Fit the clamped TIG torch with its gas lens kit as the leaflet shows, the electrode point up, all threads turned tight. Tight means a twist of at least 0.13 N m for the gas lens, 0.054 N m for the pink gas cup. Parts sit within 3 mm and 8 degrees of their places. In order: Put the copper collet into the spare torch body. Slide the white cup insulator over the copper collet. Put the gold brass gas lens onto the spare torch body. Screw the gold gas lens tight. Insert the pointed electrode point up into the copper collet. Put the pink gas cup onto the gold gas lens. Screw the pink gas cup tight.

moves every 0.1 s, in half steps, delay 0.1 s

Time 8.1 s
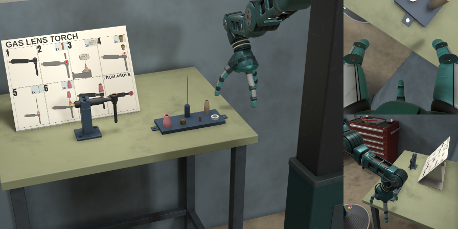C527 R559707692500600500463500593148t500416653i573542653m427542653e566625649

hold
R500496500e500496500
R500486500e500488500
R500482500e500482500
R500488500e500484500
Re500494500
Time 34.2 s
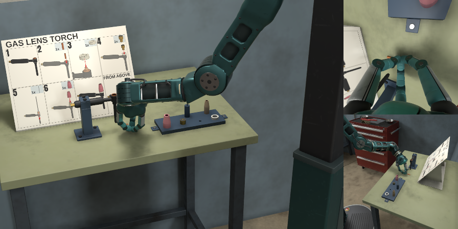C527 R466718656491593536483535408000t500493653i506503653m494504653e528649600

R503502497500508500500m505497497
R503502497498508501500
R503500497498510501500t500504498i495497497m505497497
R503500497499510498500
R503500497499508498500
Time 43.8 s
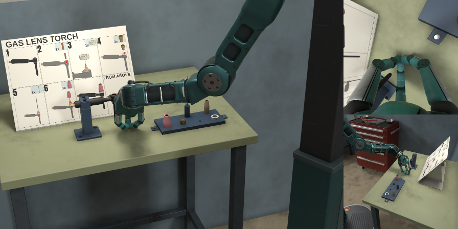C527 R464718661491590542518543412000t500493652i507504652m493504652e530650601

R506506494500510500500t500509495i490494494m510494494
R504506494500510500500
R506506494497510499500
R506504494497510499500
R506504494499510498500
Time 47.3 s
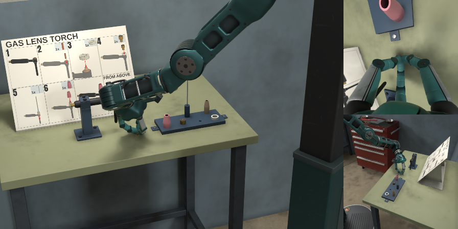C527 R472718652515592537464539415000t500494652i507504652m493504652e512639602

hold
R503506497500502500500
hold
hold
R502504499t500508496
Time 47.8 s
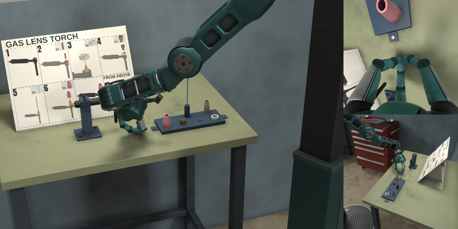C527 R472718651515592537462540416000t500494652i507504652m493504652e511637602

R500502500497500499500t500503497i495497496m505497496
Rt500494499i503502499m497502499
R500500500t500488501i509505501m491505501
R500498500t500488501
R500496500i507504501m493504501
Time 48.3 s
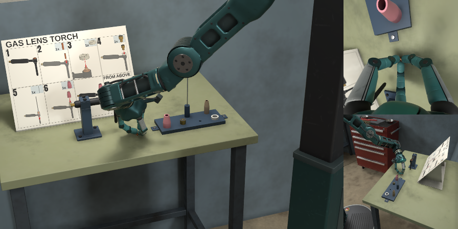C527 R472718651516592536463539416011t500486652i512507651m488507652e511637602

R500490500498496501500i504502501m496502501
R500482500496492499500
R503468501494486500500
R503456501491478499500
R504456501490474497500
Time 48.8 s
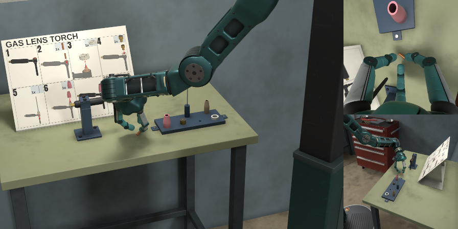C527 R472713651513594533470535411022t500480652i517510653m483510653e518643601

R503460503489470500500
R505478502487468500500
R508494504489468498500
R503504503489468498500
R500510500489468500500
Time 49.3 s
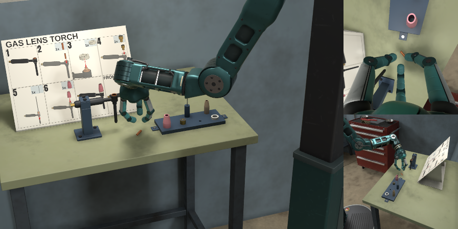C527 R473706652506597525498525403022t500480652i517510653m483510653e531651599

R499512498487468500500
R499510498487468498500
R497508499487468498500
R496510499487468500500
R496510499487470500500
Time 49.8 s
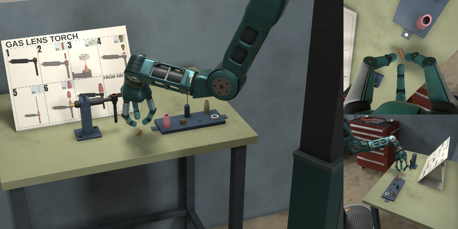C527 R473709651501599514528513405022t500480652i517510653m483510653e537653600

R497508497487470498500
R497508497489470498500
R496508499489472500500
R497506499492478501500
R497504499494484500500
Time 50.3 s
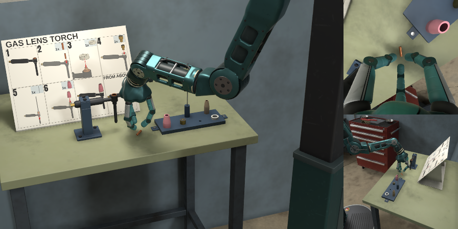C527 R472712650500600503553503415022t500480652i517510653m483510653e539654602

R497502499496490499500
R500502500497494499500
R500502500498496501500
R500500500498498501500
hold
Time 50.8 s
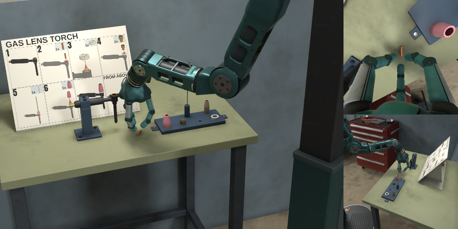C527 R471712650500600500559500420022t500480652i517510653m483510653e539653603

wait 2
Rt500497502i503502501m497502501
Rt500482506i516509505m484509505
Rt500462506i536521505m464521505
Rt500451501i547527500m453527500
Rt500454495i542524495m458524495
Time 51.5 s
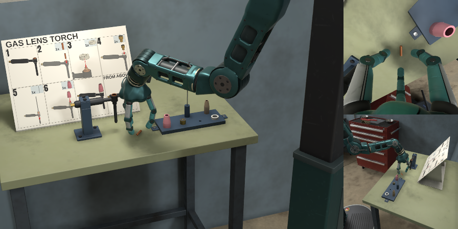C527 R471712650500600500559500419074t500454659i539522659m461522659e539653603

Rt500470494
hold
hold
Rt500498499
Rt500504500i499499500m501499500
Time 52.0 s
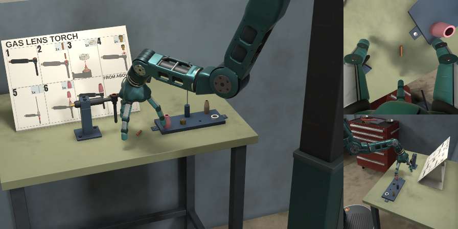C527 R471712650500600500559500419148t500416653i572542653m428542653e539653603

R500502500t500515500i494496500m506496500
Rt500513500i490494500m510494500
R500502500t500509499i491495499m509495499
R500502500t500504499i491495499m509495499
R500504500t500504500i491495500m509495500
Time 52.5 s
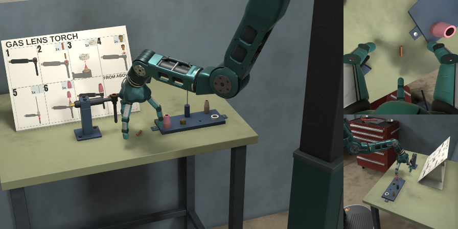C527 R471713650500600500559500419126t500430653i562536653m438536653e539653603

R500506500t500504500i490494500m510494500
R500506500500498500500t500506500i489494500m511494500
R499506498t500507500i490494500m510494500
R499506498t500508500i490494500m510494500
R500506500t500508500i489494500m510494500
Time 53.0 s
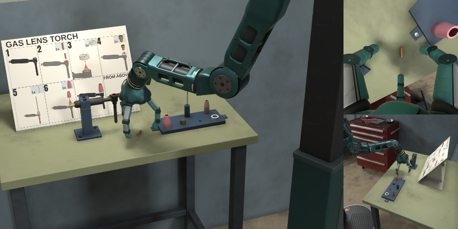C527 R471714650500600500560500420098t500438653i548527652m452527652e539653603

R500508500t500508500i490494496m510494496
R500508500t500508500i490494492m510494492
R500510500500498500500t500508500i490494487m510494488
R500510500t500511497i490494487m511494487
R500510500t500512492i490494491m510494491
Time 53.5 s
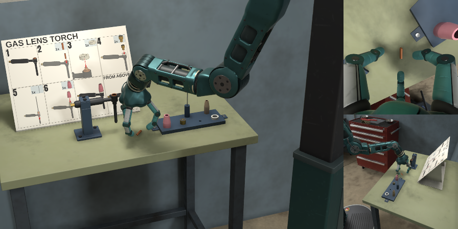C527 R471717650500600500561500421064t500451653i531518642m469518643e539653603

R499508498t500512489i491495496m509495496
R499508498t500512487i491495499
R500508500t500511491i496498500m505497500
R500508500t500509495i496498500m505497500
R500508500t500506498i497498500
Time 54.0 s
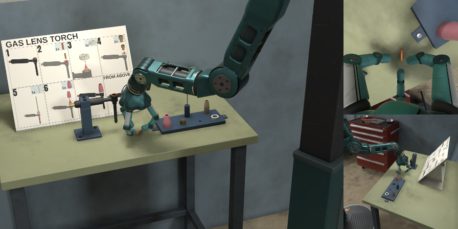C527 R471719650500600500561500421034t500470637i520511636m480512637e539653604

R500506500t500505500
R500504500t500505500
R500506500t500502500
R500506500t500503499i497498499m504498498
R500504500t500501500i500500501m501500500
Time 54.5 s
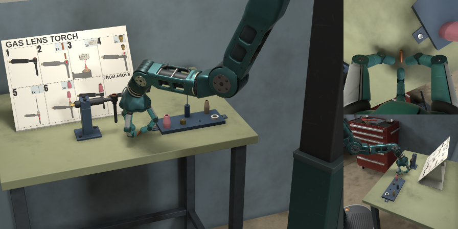C527 R471721650500600500561500421024t500477637i517510636m483510637e539653604

R500504500t500501499i499499499m501499499
R500504500t500502500i501501500m499501500
R500504500m499501500
Rm499501501
R500502500
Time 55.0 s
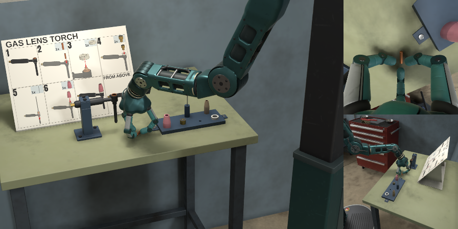C527 R471722650500600500561500421021t500480636i516509636m484509636e538653604

R500504500
hold
R501502502
R501502502
R500502500
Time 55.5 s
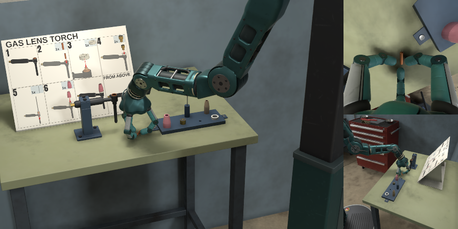C527 R471723650500600500561500421022t500480636i516509636m483510637e538653604

hold
R500502500
hold
hold
R500500500
hold
R500502500
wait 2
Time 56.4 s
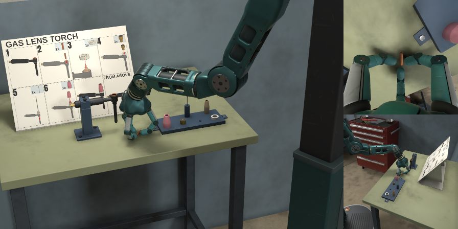C527 R471723650500600500561500421022t500480636i516509636m483510637e538653604

R500502500
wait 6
Rt500505500i496498500m504498500
hold
Rm504498500
Rt500504500i496498500m504498500
Ri496498500m504498500
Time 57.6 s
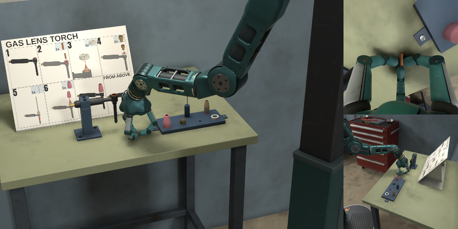C527 R471723650500600500561500421014t500485636i513508636m487508636e538653604

Rt500504500m504498500
Rt500504500i496498500m504498500
Rt500499500i500500501m504498500
Rt500500499i499499499m501499499
Rt500502498i496498497m503498497
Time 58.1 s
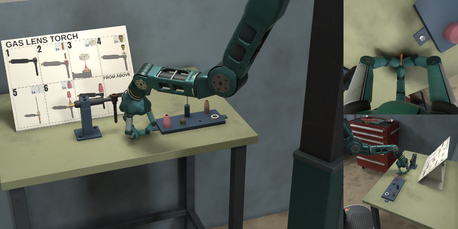C527 R471723650500600500561500421005t500489636i510506637m491505637e538653604

R500498500
R500488500
R500478500t500503498i496497497m501499499
R500474500
R500476500i496497497m501499500
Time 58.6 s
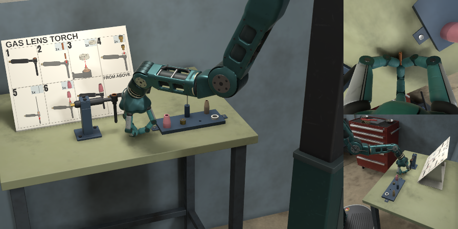C527 R471721650500600500561500421004t500488636i510506636m493504635e539653604

R500482500
R500486500
R500490500
R500494500
hold
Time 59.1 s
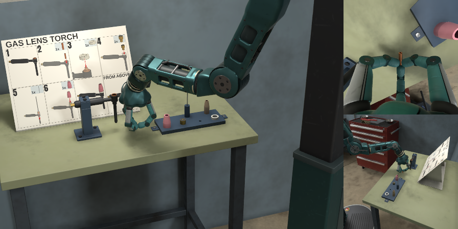C527 R471716650500600500561500421004t500488636i510506636m493504635e539653603

hold
Ri496496497
Ri496496497
Ri496496496
Ri496496496m501499499
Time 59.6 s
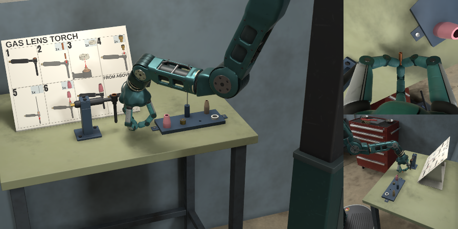C527 R471716650500600500561500421004t500488636i510506636m493504635e539653603

Ri496496496
Ri496496496
R500494500501500502500i496496497m500499500
R500480500499504504500i496496496
R502460499495508510500i496496496
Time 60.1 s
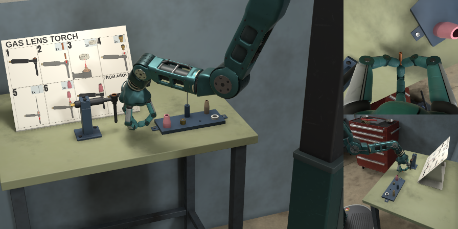C527 R471715650499600500560500420004t500488636i510506636m493504635e539653603

R503438501493512517500i496496496
R503422501491516522500i496496496
R499412504490520525500i496496497
R498414505488520526500i497496497
R494422508488520526500i497496497m500499500
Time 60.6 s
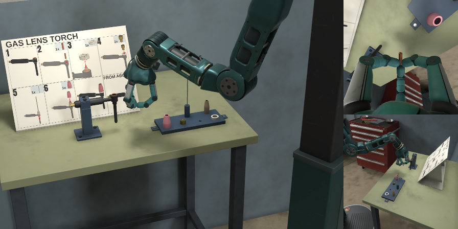C527 R471695650479598494548505412004t500488636i509505636m492504636e544655602

R489436510489522527500i496495496m500499500
R485450516487522528500i496495496m500499500
R483464517489520527500i496495496
R482478515489520527500i497496496
R485490512489522527500i497496496
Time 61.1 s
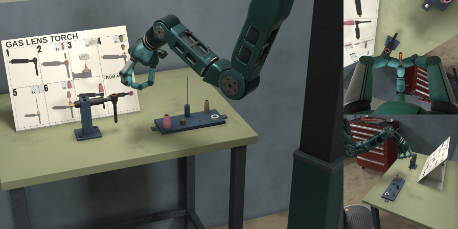C527 R466680653453588490528504404004t500488636i509505636m492505636e546655604

R488496508489522527500i497496496m500499499
R489498506489522527500i496496497m500499500
R489500506489522527500i496496497m500499500
R489502506489522529500i496496497m500499500
R489502506489520529500i496496497m501499500
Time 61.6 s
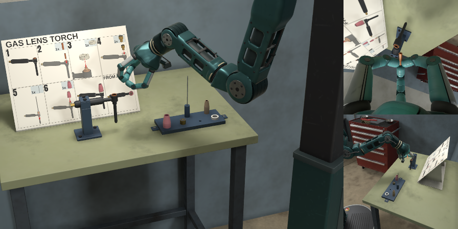C527 R462679656430571493507497400005t500488636i510506636m492505636e551657601

R489504506489520527500i496496496m501499499
R489502504489522527500i496496496m501499499
R490504501489522527500i497496497m500499499
R491504503489522527500i497496497m500499500
R491504503489522527500i497496497m500499500
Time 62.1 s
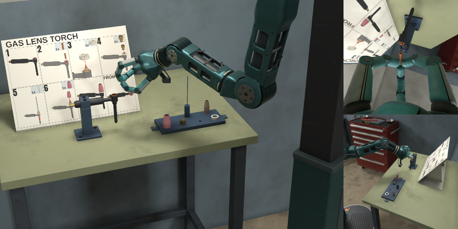C527 R459679657413550503489486402004t500488636i509505636m492505636e556658597

R489504504489522529500i496496497m500499500
R488506502489522529500i496496497m500499500
R490506501489522527500i496496497m500499500
R490504501489522527500i496496496m500498499
R490504501489522527500i496496496m501498499
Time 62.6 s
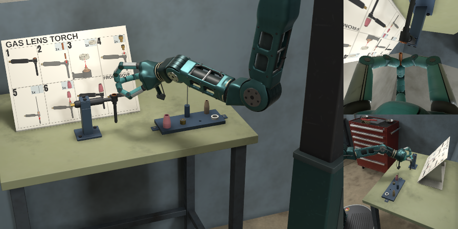C527 R456680659405527518475471408005t500488636i509505636m492505636e559659593

R491506503489522527500i497496496m500498499
R489506504489520527500t500503499i497496497m500499500
R490504501490518525500i497496497m500499500
R492502501492516520500i496496497m500499500
R494500502495512515500i496496496m500498499
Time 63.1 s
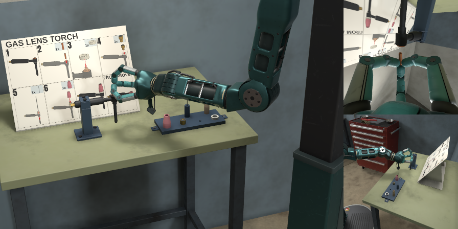C527 R453681659406506533467455417004t500489636i510506636m492505636e558659593

R496500501495506510500i496496496m500498499
R499500503496504506500i496496496m500498499
Ri496496496m500499500
R500500500499502503500i496496496m500499500
Ri496496496m500499500
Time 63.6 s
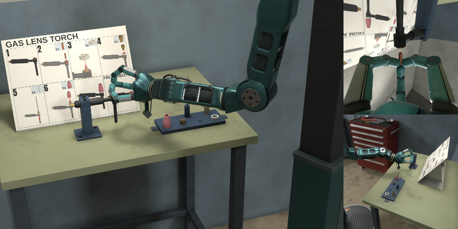C527 R452681660408501538467450420004t500489636i510506636m492505636e557659593

Ri496496496m500499500
Ri496496496m500499500
Ri496496496m500499500
Ri496496496m500498499
Ri496496496m500498499
Ri496496496m500498499
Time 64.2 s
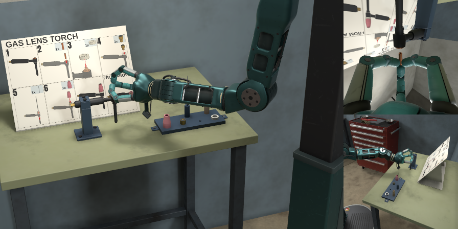C527 R452681660408500539467450420004t500489636i510506636m492505636e557659593

Ri496496496m500499500
R500502500501500502500i496496496m500499500
R501504502502500506500t500503498i496496496m499499500
R501504502503500508500i496496496m500499500
R501506502503500508500i496496496m500499500
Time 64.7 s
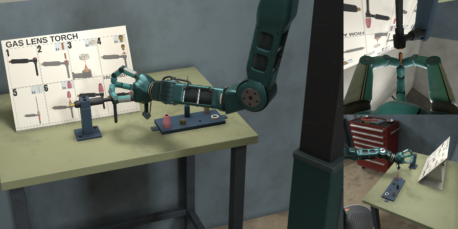C527 R452681660408498539467450420004t500489636i510506636m492505636e556658593

R501510502i496496496m500498500
R500512500501500502500i496496496m500498500
R500512500i496496496m500498500
R499514498i496496496m500498499
R500514500i496496496m500498499
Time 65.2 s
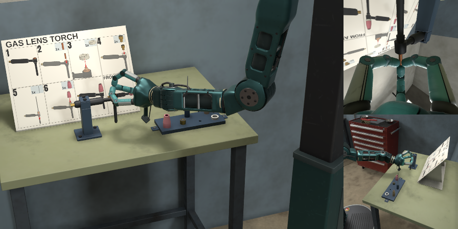C527 R452684660408494539469450419004t500489636i510506636m492505636e555658594

R500512500i496496496m500498499
R500510500i496496496m500499500
R500508500i496496496m499499500
R500506500i496496496m499499500
Ri496496496m500498500
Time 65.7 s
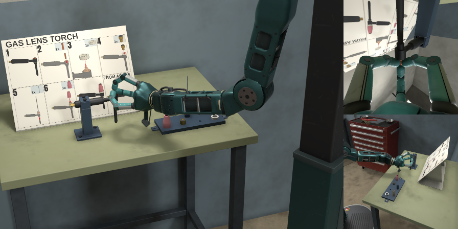C527 R452687660408494539469450419004t500489636i510506636m492505636e554658594

Ri496496496m500498500
Rt500502499i497496497m500499500
Ri497496497m500499500
Ri497496497m500499500
Ri497496497m500499500
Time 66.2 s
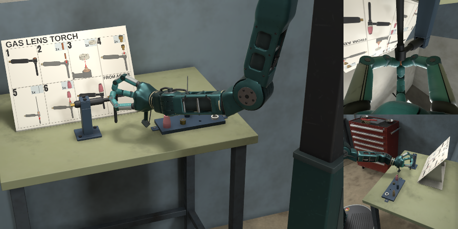C527 R452687660408494539469450419005t500489636i510506636m492505636e554658595

Ri497496497m500499500
Ri497496497m500499500
Rt500501499i498498498m500499500
Rt500501500i500499500
Rt500499500i501500500m499500500
Rt500498500i502501500m498501500
Rt500497500i502501500m497502500
Rt500497500i503502500m497502500
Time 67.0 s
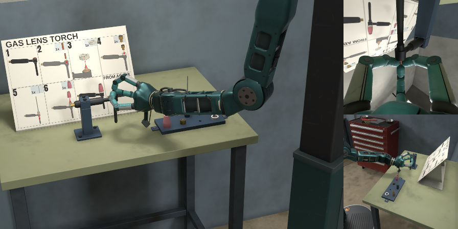C527 R452687660408494539469450419007t500487636i511506636m491505636e554658595

Rt500493500i506503500m493504500
hold
hold
Rt500499500
hold
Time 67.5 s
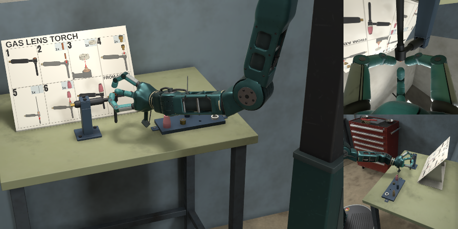C527 R452687660408494539469450419022t500480636i517510636m484510636e554658595

hold
R500498500
hold
R500496500
R500496500
R504496499
R509496497
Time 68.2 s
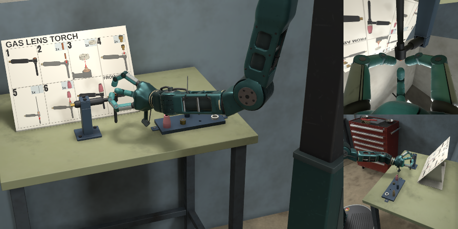C527 R452687660408494539469450419022t500480636i517510636m483510636e555658594

R517494494
R526494489
R528494488
R522494490
R515496495
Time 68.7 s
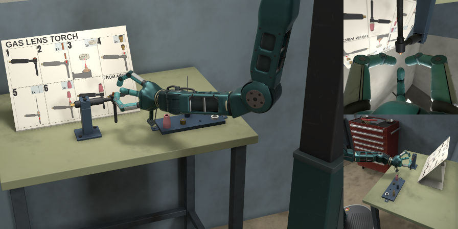C527 R457685658408495539469450419022t500480636i517510636m483510636e560659591

hold
R500500500
hold
hold
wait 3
R501490502499500496500t500495500i505503500m495503500
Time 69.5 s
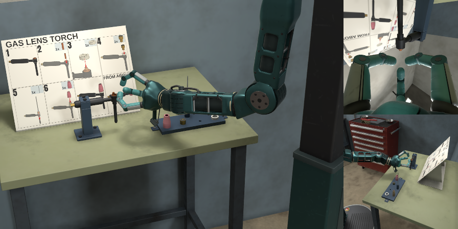C527 R459685657408494539469450419022t500480636i517510636m483510636e562659590

R501478502499498490500t500493500i506504500m493504500
R501462502498496482500
R503448501495494474500m497502500
R508440497493494469500
R515442495494492466500
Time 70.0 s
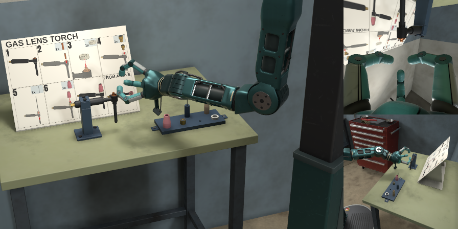C527 R460677658407507537465452420036t500474636i523513636m477513636e564659590

R532454489494490464500
R552466484494490464500
R571480479494490464500
R587492477495492463500
R593504480495492463500
